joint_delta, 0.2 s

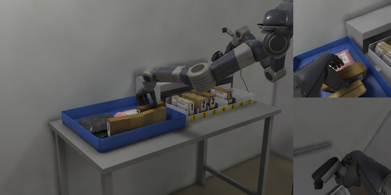R joints 80 37 -42 105 10 -88 60, 423 -560 1062, 43 2 -90, 14 -99 4, 37, tips 15 18 124, 19 70 125, 4 70 125, -13 69 122, -28 67 109. L joints 26 64 -79 48 91 -46 -12, 649 92 918, -16 -30 -94, -89 46 0, 50, tips 15 -14 125, 21 -79 125, 4 -80 125, -12 -81 121, -27 -82 109. Torso joints 661. Base. Camera -21 1556 1461, 41 -86 -30, -90 -43 -1

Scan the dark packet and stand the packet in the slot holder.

R500500500501501499500486t501529493i500483496m500492497r500495499l500500500 L489494506480503505485501t500501500i501500500m500501500r500500500l499500500 B500500500
